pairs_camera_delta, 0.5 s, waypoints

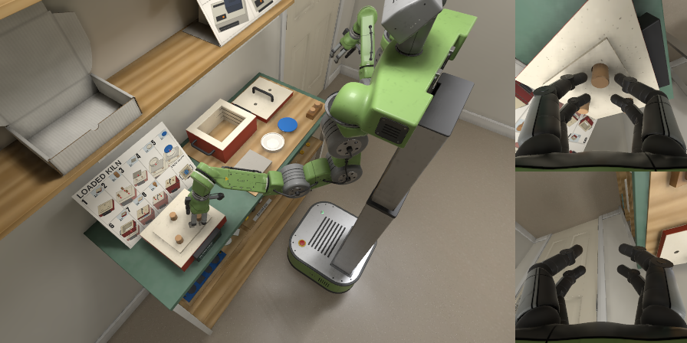R 410 -579 1487, -20 28 94, -81 50 -32, 51, tips 18 -34 147, 18 34 147, -18 34 147, -18 -34 147. L -240 173 1129, -30 63 72, 31 78 -55, 38, tips 18 26 147, 18 -28 147, -18 -24 146, -18 24 146. Base. Camera 1116, -3 -57 -82

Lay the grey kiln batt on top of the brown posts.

R: rotation rx=+0.0 ry=-0.1 rz=+0.0 grip=+1 thumb thumb_x=+0 thumb_y=+0 thumb_z=+0 index index_x=+0 index_y=+0 index_z=+0 middle middle_x=+0 middle_y=+0 middle_z=+0 ring ring_x=+0 ring_y=+0 ring_z=+0 | L: position x=+1 y=-11 z=-14 grip=+17 thumb thumb_x=+0 thumb_y=+11 thumb_z=-1 index index_x=+0 index_y=-9 index_z=+0 middle middle_x=+0 middle_y=-14 middle_z=+0 ring ring_x=+0 ring_y=+14 ring_z=+1 | base forward=+0 left=+0 turn_left=+0.0
